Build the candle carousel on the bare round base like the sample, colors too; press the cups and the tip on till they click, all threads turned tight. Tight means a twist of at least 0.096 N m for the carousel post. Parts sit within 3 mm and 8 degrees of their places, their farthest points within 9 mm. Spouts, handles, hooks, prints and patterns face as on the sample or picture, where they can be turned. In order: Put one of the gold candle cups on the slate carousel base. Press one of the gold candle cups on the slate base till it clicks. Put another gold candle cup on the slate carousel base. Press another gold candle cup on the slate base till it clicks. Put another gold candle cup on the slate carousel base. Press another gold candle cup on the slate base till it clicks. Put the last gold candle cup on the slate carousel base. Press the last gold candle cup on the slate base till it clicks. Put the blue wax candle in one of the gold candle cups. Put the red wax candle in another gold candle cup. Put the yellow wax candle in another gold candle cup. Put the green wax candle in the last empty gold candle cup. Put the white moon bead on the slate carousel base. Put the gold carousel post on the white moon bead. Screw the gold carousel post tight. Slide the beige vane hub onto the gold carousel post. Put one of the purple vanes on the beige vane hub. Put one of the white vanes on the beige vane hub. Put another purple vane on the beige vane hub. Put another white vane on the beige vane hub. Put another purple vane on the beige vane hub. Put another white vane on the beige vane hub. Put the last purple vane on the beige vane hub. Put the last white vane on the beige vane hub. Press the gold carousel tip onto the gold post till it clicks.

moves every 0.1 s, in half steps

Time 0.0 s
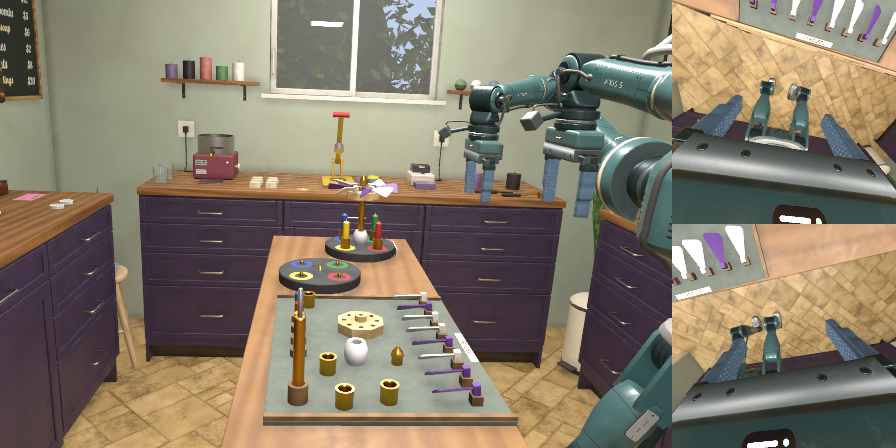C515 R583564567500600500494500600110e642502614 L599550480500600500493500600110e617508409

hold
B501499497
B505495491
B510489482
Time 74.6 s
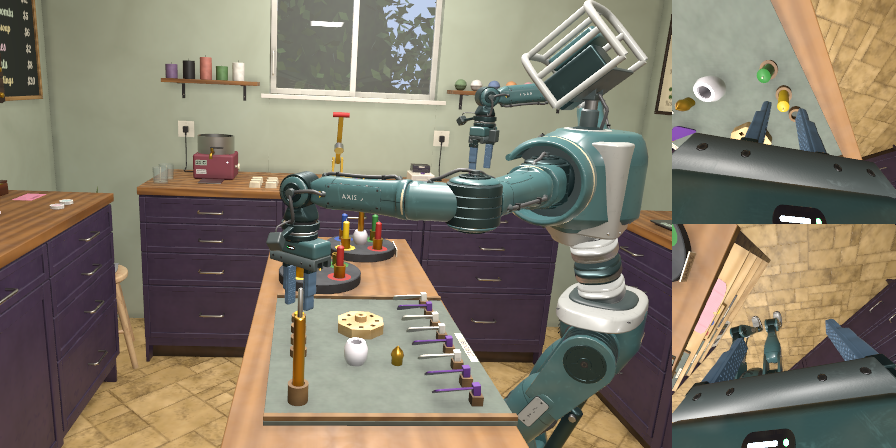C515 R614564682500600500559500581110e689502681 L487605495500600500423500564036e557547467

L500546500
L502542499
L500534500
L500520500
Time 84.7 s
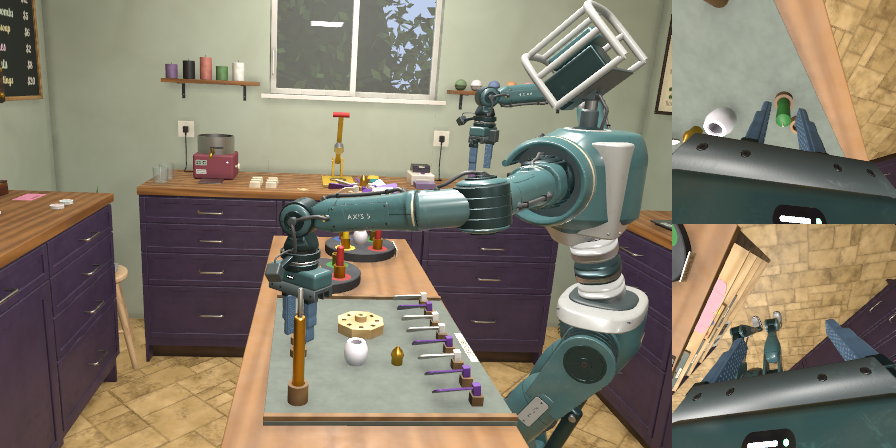C515 R614564682500600500559500581110e689502681 L488613483500600499423501563035e560547465

hold
hold
hold
hold
L500498500
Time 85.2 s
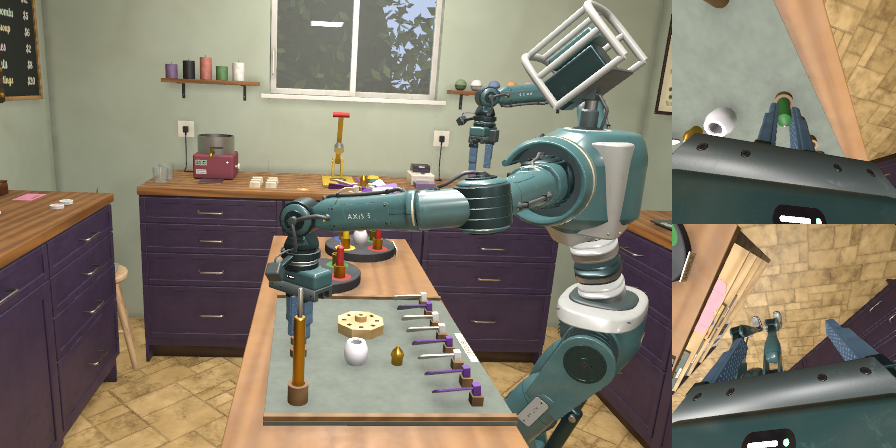C515 R614564682500600500559500581110e689502681 L488613483500600499423501563017e560547465

L500484500
L501466502
L502450511
L503442527500502500500
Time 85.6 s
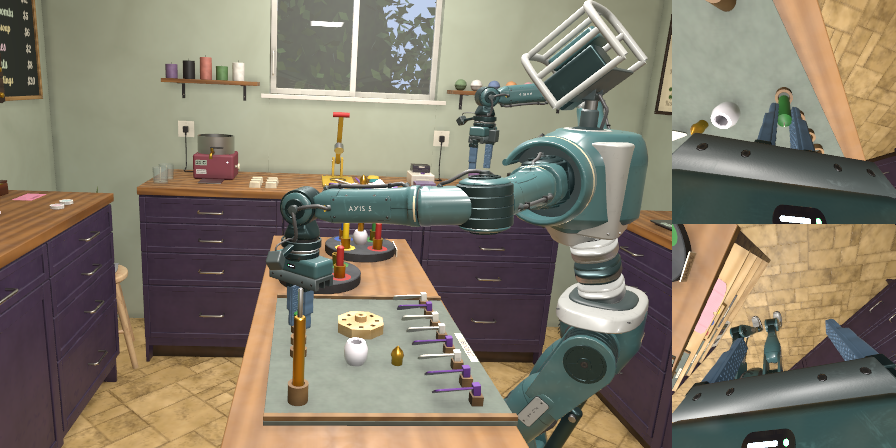C515 R614564682500600500559500581110e689502681 L489607483500600499423500563017e561547464

L508450554500506500500
L512460582502508499500
L516472601502510499500
L517478610500510500500
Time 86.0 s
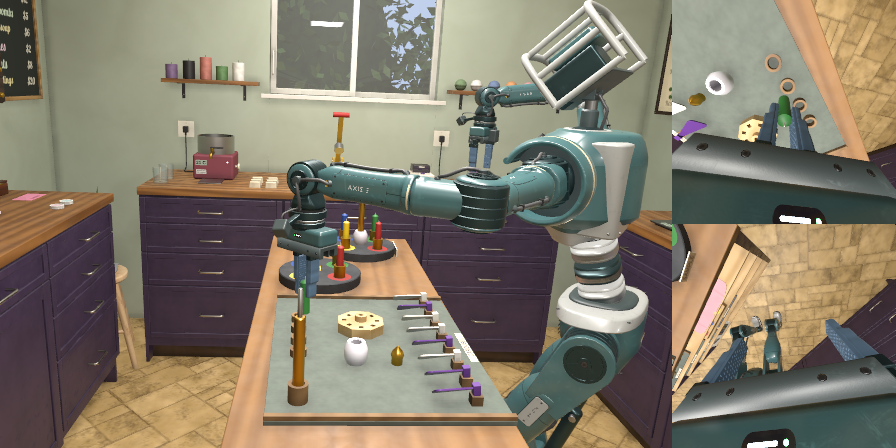C515 R614564682500600500559500581110e689502681 L491598499500600500426500568017e558547466

L516480613500510500500
Re500500500 L516480613500512500500e461496536
L518480611502512499500
L517478610502510499500
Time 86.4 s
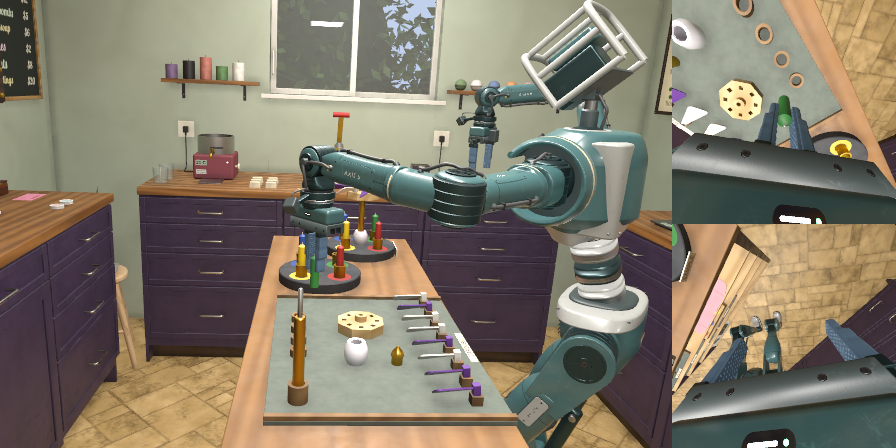C515 R614564682500600500559500581110e689502681 L494594520500600499431501573017e550546473

L518482611502510499500
L516482613500510500500
L518480611500512500500
L518480611500512500500
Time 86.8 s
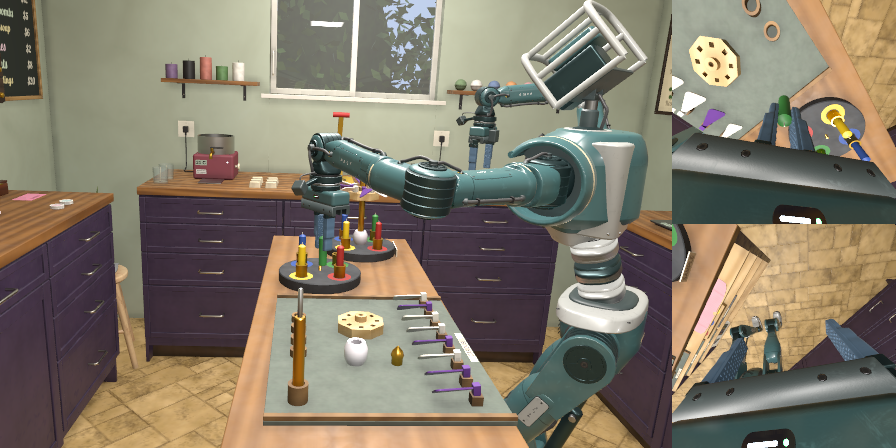C515 R614564682500600500559500581110e689502681 L497590543500600499437501578017e540546486

L518480611500510500500e460486579
L517482610500510500500
L515482606500510500500
L516486604502510499500
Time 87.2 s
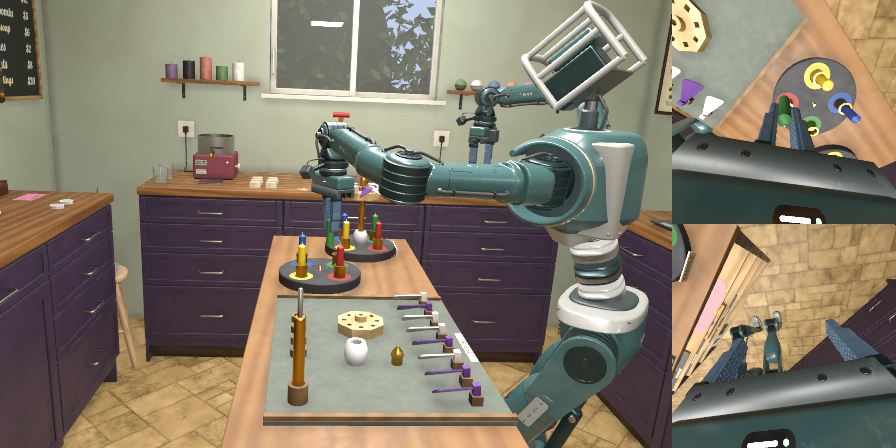C515 R614564682500600500559500581110e689502681 L501585569500600498444501583017e533543504

L516500601502510499500
L517514598501510502500
L516524594501508502500e491500576
L513528584500508500500
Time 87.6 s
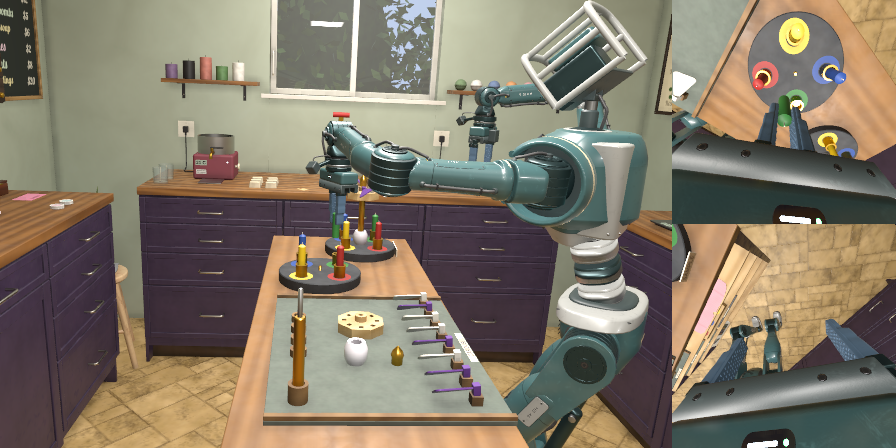C515 R614564682500600500559500581110e689502681 L505587590500600499450501587017e529543521

L509532563500506500500
L506538539501504502500
L502538518
L500534504
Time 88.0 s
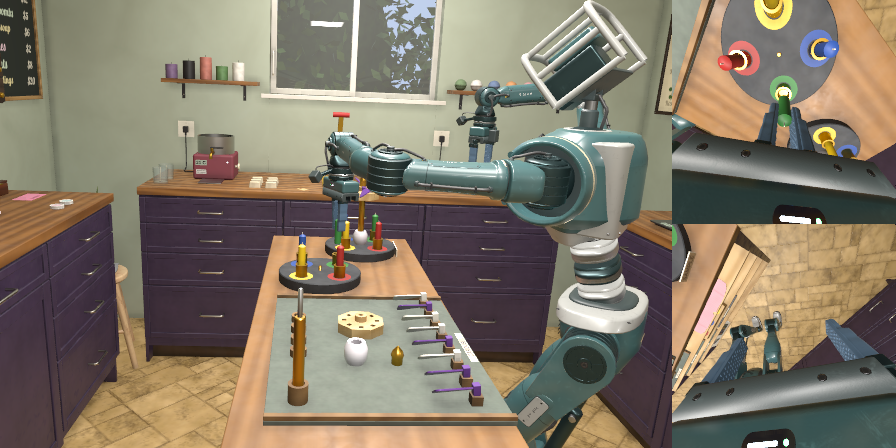C515 R614564682500600500559500581110e689502681 L506594600500600499453501588017e529546530

L500522500
L501508497
hold
hold
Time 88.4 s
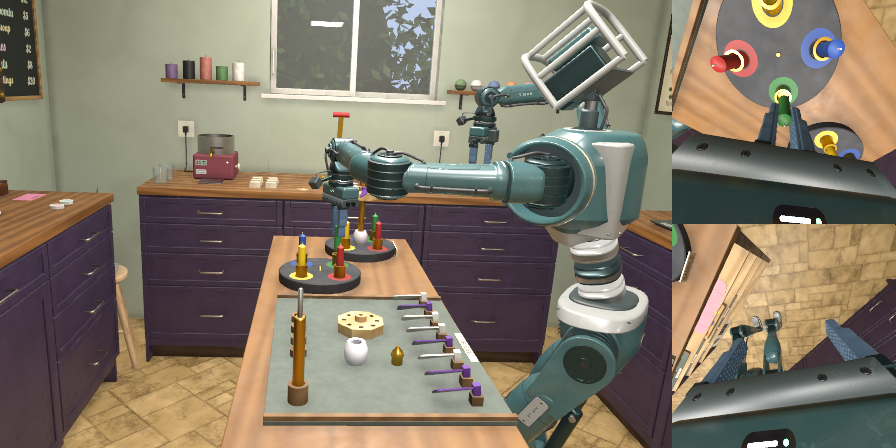C515 R614564682500600500559500581110e689502681 L506597600500600499453501588017e529547529

hold
L502508499502500499500
L502516496503500501500
L502524496
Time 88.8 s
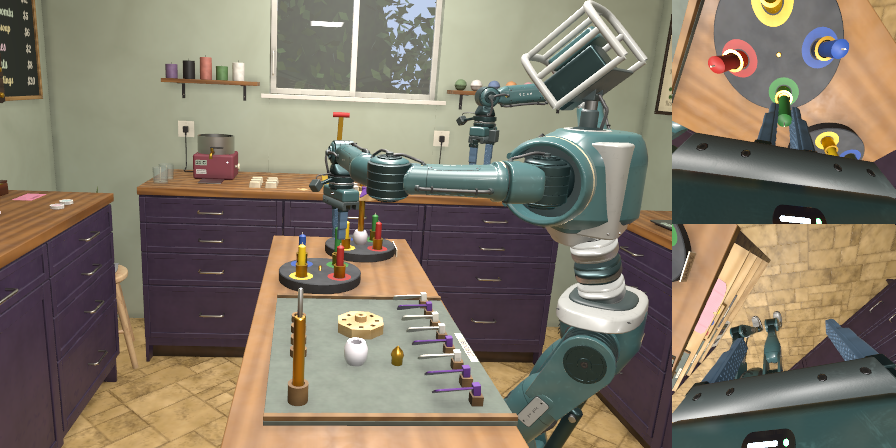C515 R614564682500600500559500581110e689502681 L506599600500600500453500588017e529548528

L502526499
L500528500
L500528500
L501528497500502500500
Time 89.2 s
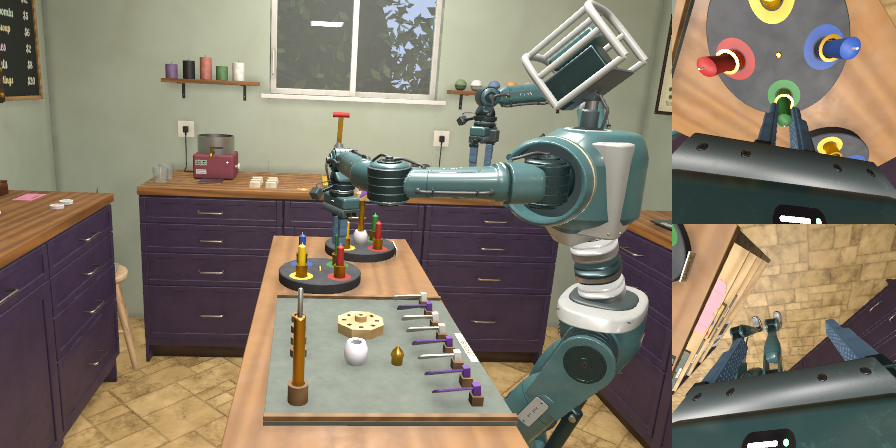C515 R614563682500600500559500581110e689502681 L506604600499600501453499588017e529550528

L501526497
L499520498
hold
L499516498
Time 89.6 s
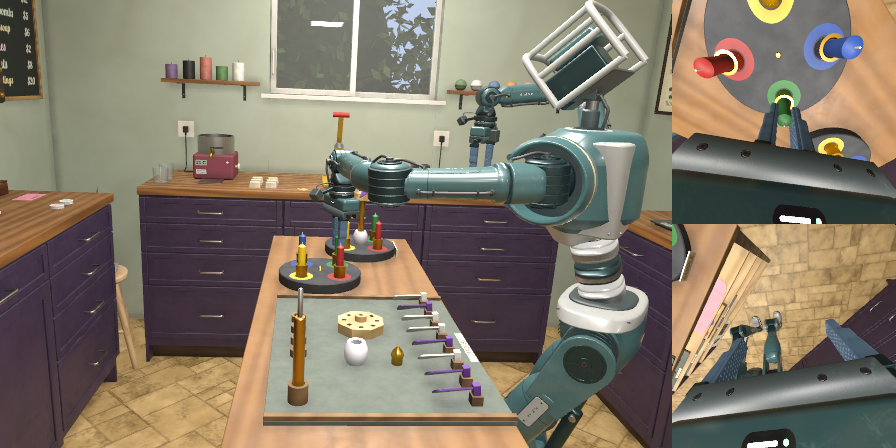C515 R614564682500600500559500581110e689502681 L506604600499600501453499588017e529551528

L499512498
L499506498
L499502498
hold
hold
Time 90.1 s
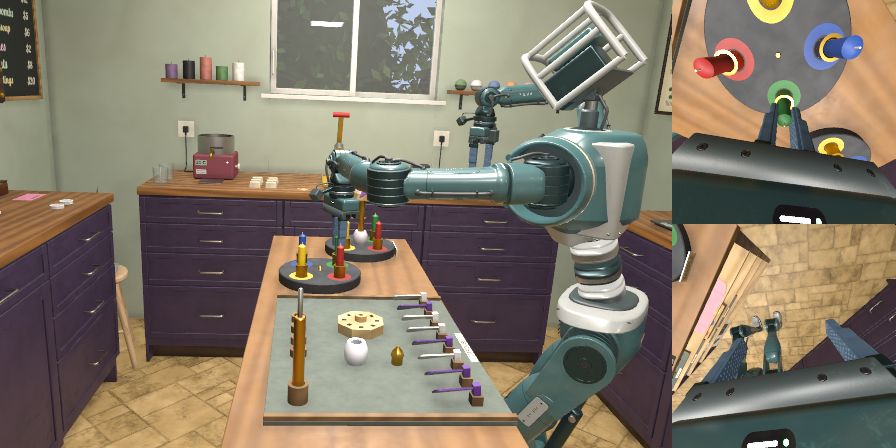C515 R614564682500600500559500581110e689502681 L506604600499600501454499589017e529551528

L499502498500500500510
hold
hold
L501498502
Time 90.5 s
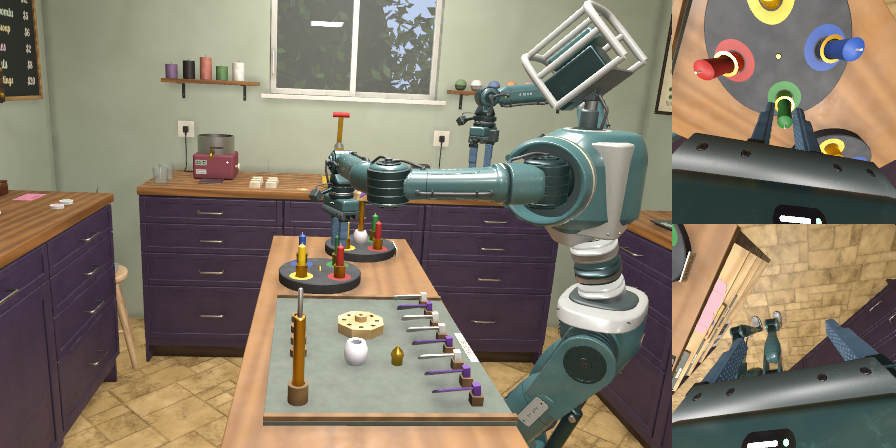C515 R614564682500600500559500581110e689502681 L506605599499600501453499589027e529551527

L501496502
L501482502
L500466500
L499446498e497470499
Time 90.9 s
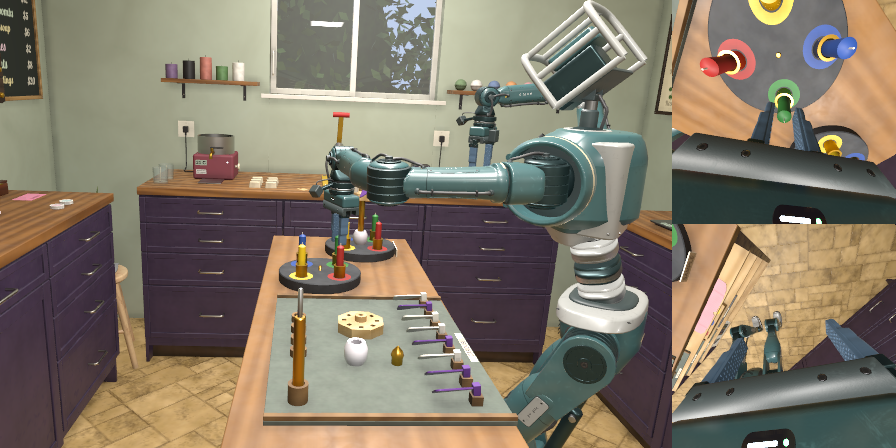C515 R614564682500600500559500581110e689502681 L506601599499600501454499589027e529550528

L499436491
L501446464500498500500
L503468434500498500536
L505488407
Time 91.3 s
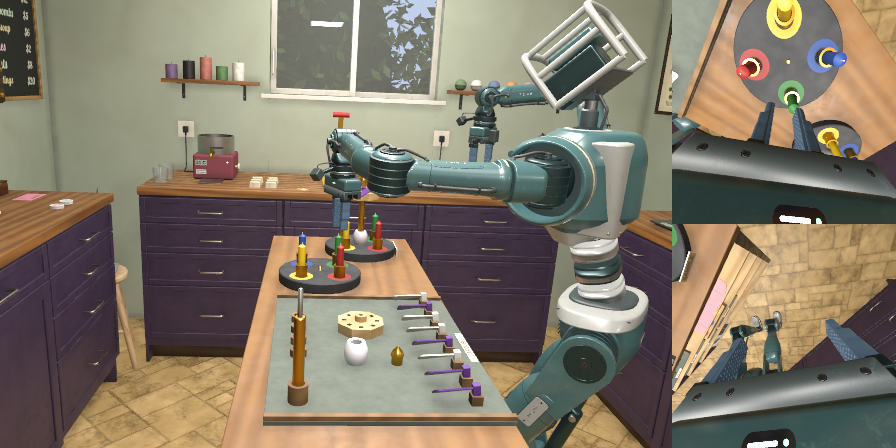C515 R614564682500600500559500581110e689502681 L507591594499600501453499588027e529545521

L507500394499498498500
L506510390
L506512390
L506512390
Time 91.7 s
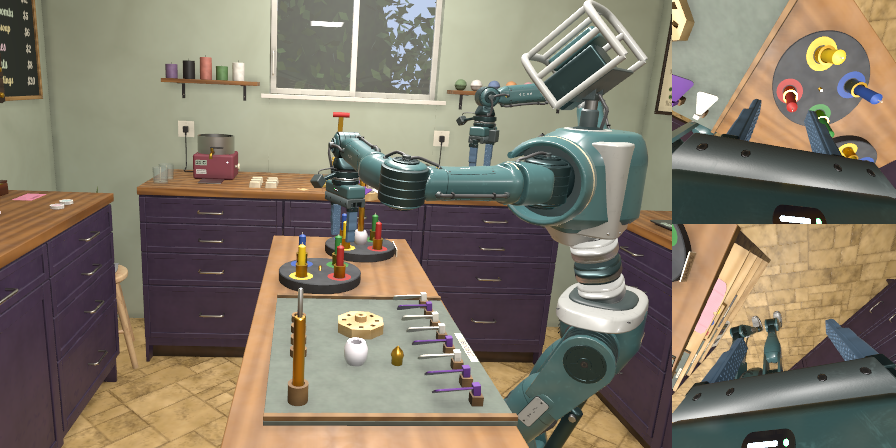C515 R614564682500600500559500581110e689502681 L508592569499600501452499588062e534546499

L506510390499498498500
L505512388
L505512388
L506512390
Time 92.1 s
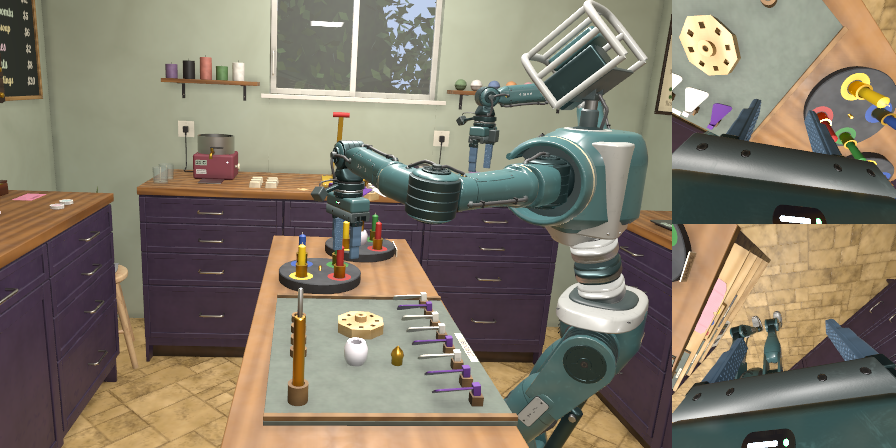C515 R614564682500600500559500581110e689502681 L510594546500600500451499587063e545547480

L506510390499498498500
L506512390
L506512390
L506512390500498500500
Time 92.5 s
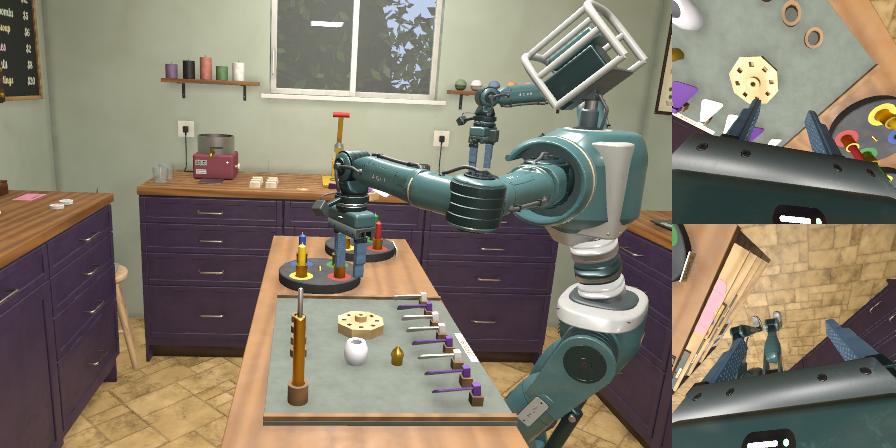C515 R614564682500600500559500581110e689502681 L511597522500600500451500587063e559546465

L505510388e569498452
L505510388e566502458
L506512390499498498500e562502468
L506514390e558498473
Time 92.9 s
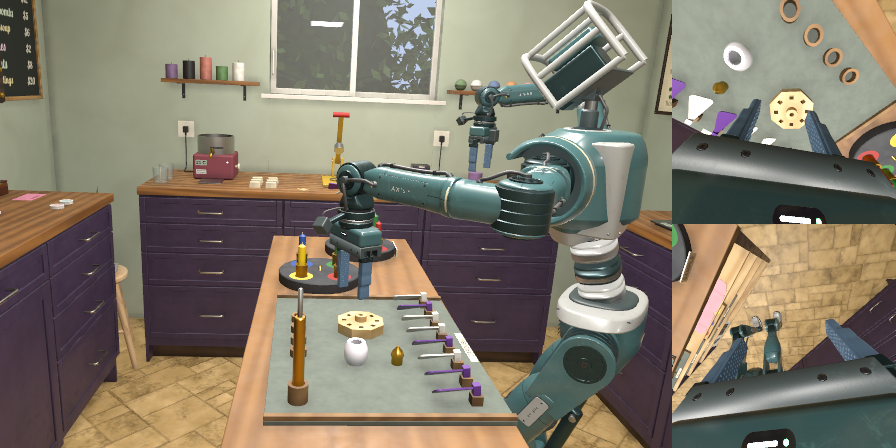C515 R614563682500600500559500581110e689502681 L513599499500600501449499586063e574546456

L507518394497498499500e554496478
L505526410e540498484
L502536432
L502538461
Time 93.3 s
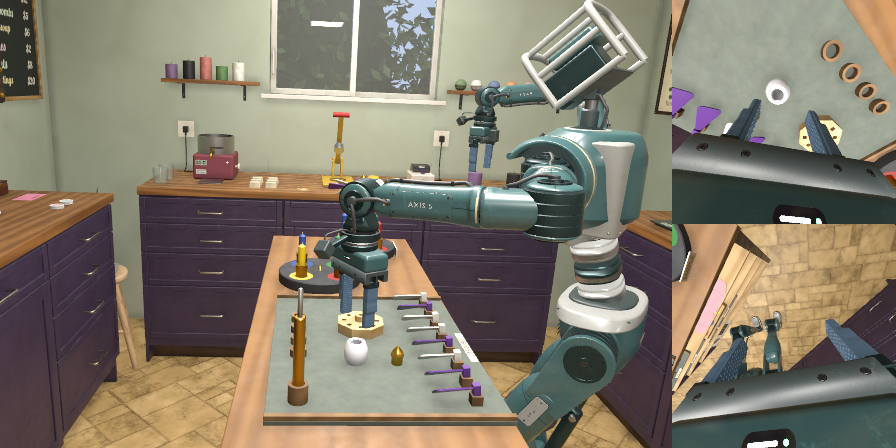C515 R614563682500600500559500581110e689502681 L514605480501600500449500586063e583546453

L501534487
L502520499
hold
hold
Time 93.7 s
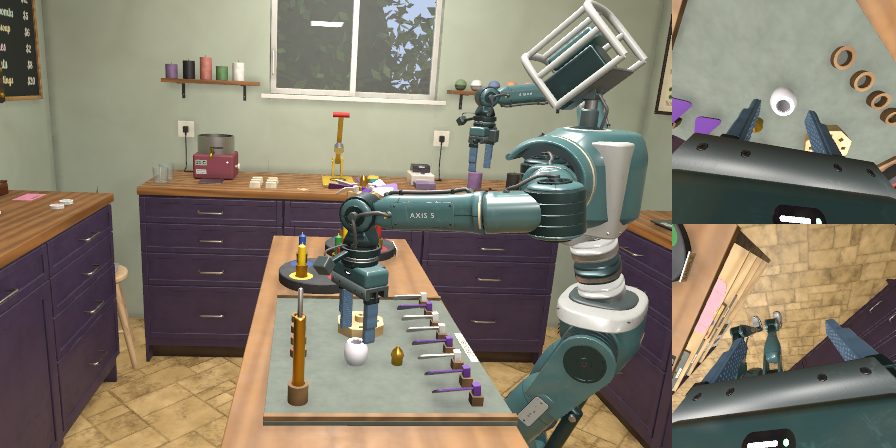C515 R614564682500600500559500581110e689502681 L514609478501600500449500586063e584545453

hold
hold
L500510500
L500524500
L499536498
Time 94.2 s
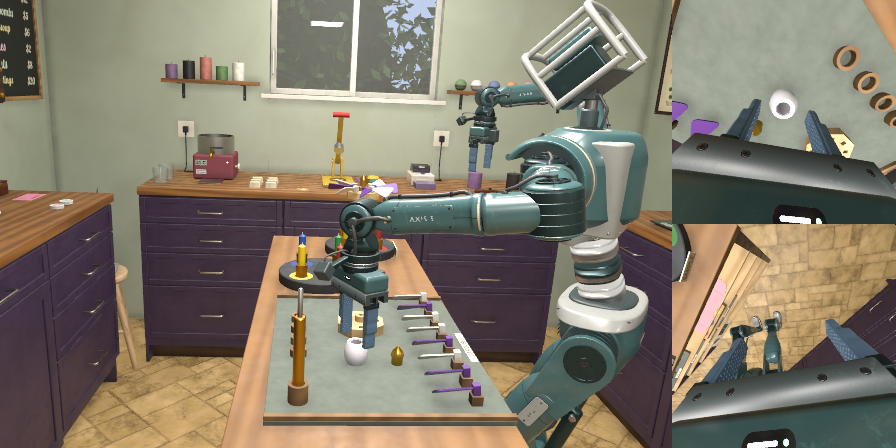C515 R614564682500600500559500581110e689502681 L514613478501600500449500586063e583545453

L499540498
L502538499
L502530499
hold
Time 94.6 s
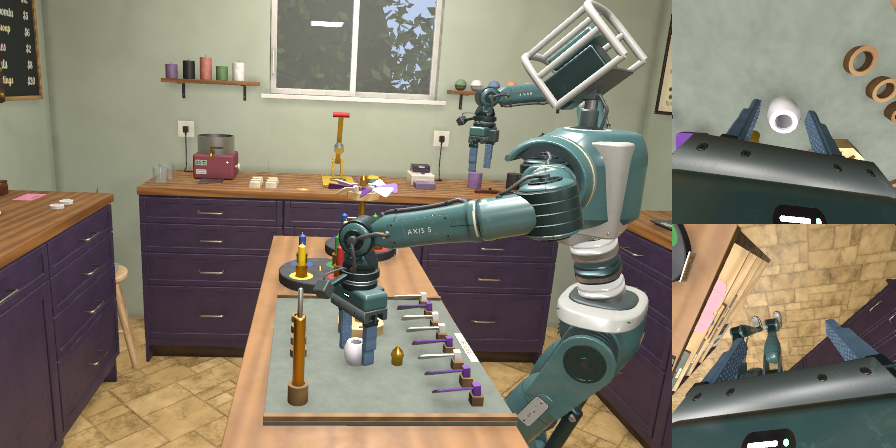C515 R614564682500600500559500581110e689502681 L514620478501600500448501586063e582545453

L500504500
hold
L500500500501498502460
L500500500501498502460
L500500500500500500460
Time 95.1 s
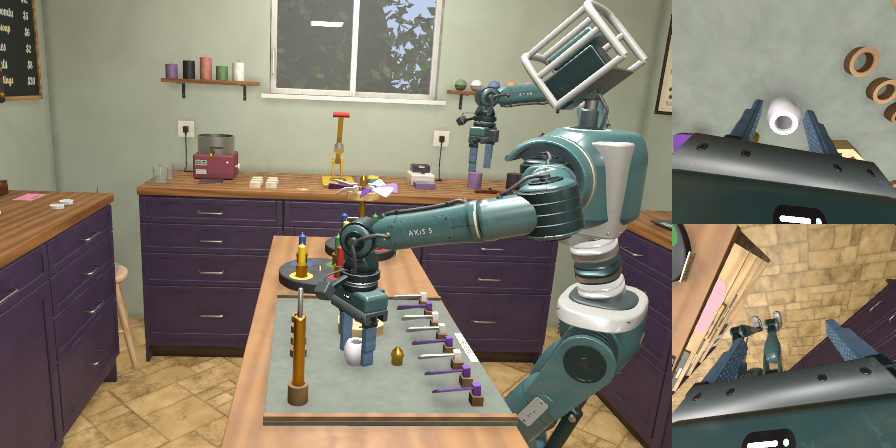C515 R614564682500600500559500581110e689502681 L514620478500600500448500585053e582545453

L500500500500500500460
L500500500500500500460
L500500500500500500490
L499492503500500500490
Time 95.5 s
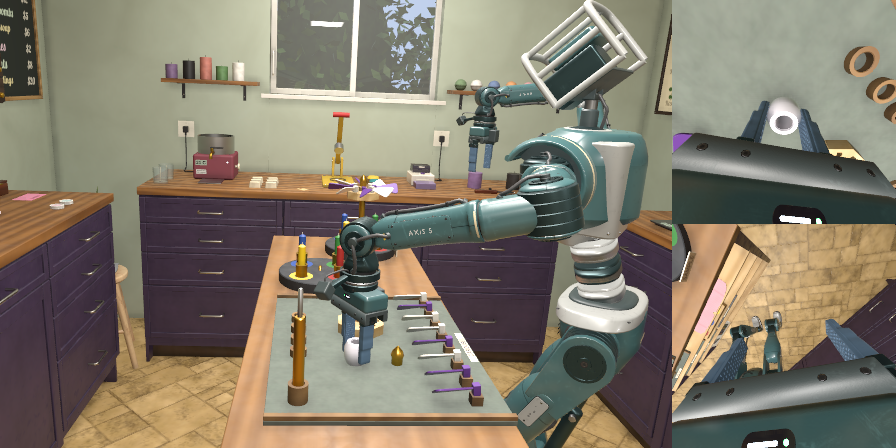C515 R614564682500600500559500581110e689502681 L514620478500600500448500585041e582545453

L500476504500500500490
L496464519e502504499
L493458545e484510505
L486460572
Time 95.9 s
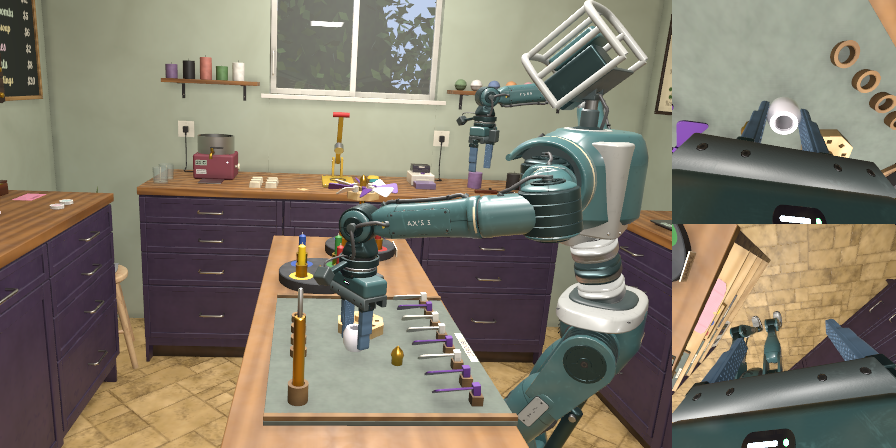C515 R614564682500600500559500581110e689502681 L513613482500600500448500585041e581546453

L483466593
L482472606
L481476609
L483478608
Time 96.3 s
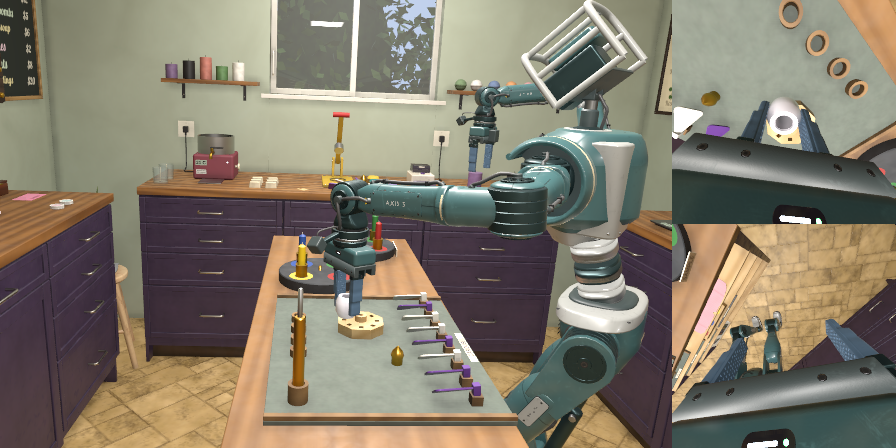C515 R614564682500600500559500581110e689502681 L510608500500600500448500585041e569547459

L483478608
L481478609
L483478608
L483478608
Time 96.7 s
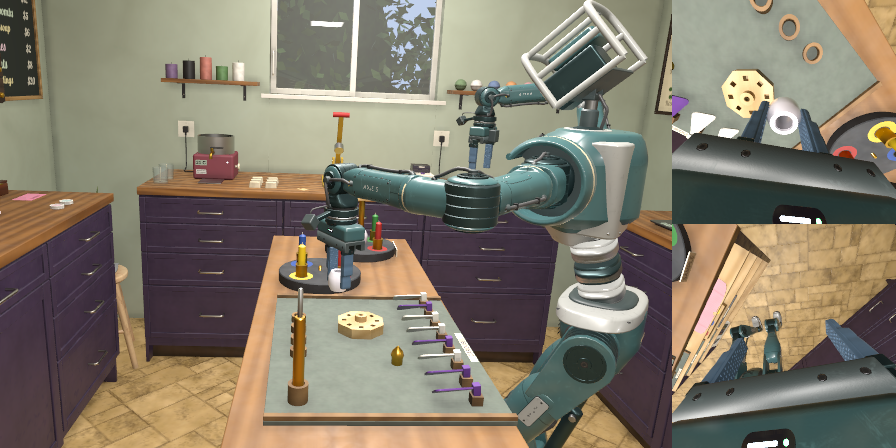C515 R614564682500600500559500581110e689502681 L506603523500600500448500585041e554547469

L483478608
L480478607
Re500500500 L480478607e444490580
L483476608
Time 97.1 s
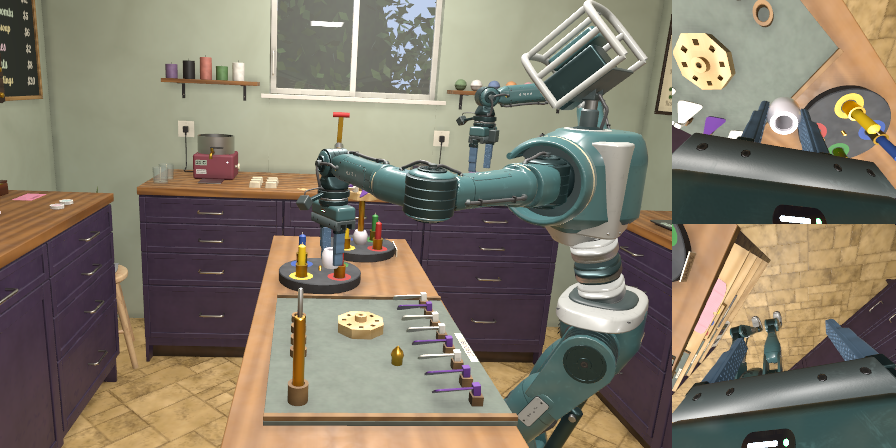C515 R614564682500600500559500581110e689502681 L502598549501600500448501585041e541547486

L483476608501500502500
L485480597
L487486577
L490492563
